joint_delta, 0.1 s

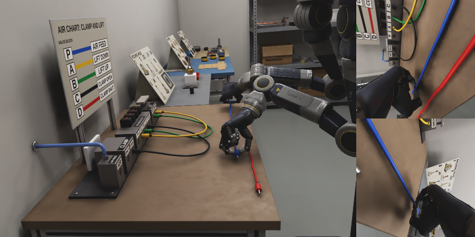R joints -25 -19 34 115 -29 -56 -5, 376 -414 867, -2 -68 -73, 100 -8 5, 2, tips 17 33 107, 19 57 109, 7 44 64, -10 41 57, -21 40 51. L joints -89 4 46 102 -54 -95 16, 383 141 863, -4 68 -73, -100 1 7, 2, tips 18 -34 107, 18 -58 108, 7 -43 65, -10 -41 57, -21 -40 52. Torso joints 619. Base. Camera 426 1006 1282, 14 -94 -32, -99 -11 -9

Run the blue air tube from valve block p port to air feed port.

R478527547561551442412498t501510494i502488493m500501499r500501499l500501499 L514536501541472480431498t501490494i502510493m500499498r500499498l500499499 B500500500
